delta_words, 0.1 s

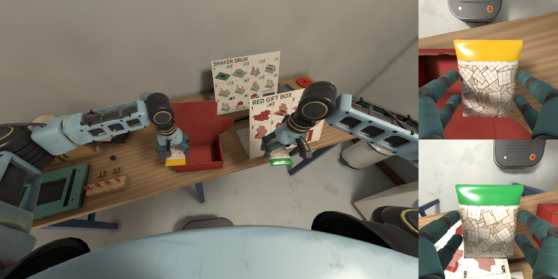R 246 436 248, 1 100 0, -100 0 -8, 74, tips 19 -44 131, 19 47 131, -19 46 131, -19 -45 131. L -136 491 277, -1 100 -1, -100 -1 -9, 74, tips 19 45 131, 19 -46 131, -19 -46 131, -19 45 131. Base. Head -5 56. Camera 651, 0 83 56, 100 0 0

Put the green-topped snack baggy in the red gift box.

R right 0 tipaway 0 close 15t500506500i500490500m500491500r500509500 L right 57 down 23 away 29 tipaway 0 close 15t500494500i500509500m500509500r500491500 B500500500
